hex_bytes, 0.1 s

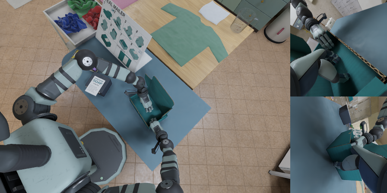R 117 939 143, 17 94 30, -58 -15 80, 9, tips 10 38 104, 18 60 105, 3 59 104, -10 57 102. L 52 939 263, 1 100 1, -52 0 86, 49, tips 14 -9 104, 17 -70 105, 3 -70 105, -11 -70 102. Base. Camera 1814, 5 94 33, 100 -6 0

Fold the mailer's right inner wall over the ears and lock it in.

7F88007DE8258A977AFFF8158537B87FE7C77F18007E67FA8007F37FA80080080080080080061A800800800800800800800800800800800800800800800
